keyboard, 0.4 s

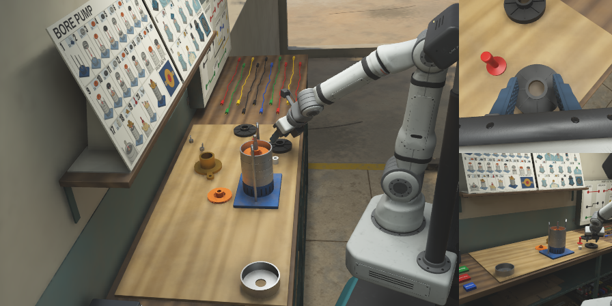R 99 816 1450, -39 77 51, 79 0 61, 47. Base. Camera 871, -4 51 86, 100 9 0

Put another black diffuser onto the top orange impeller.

> f16
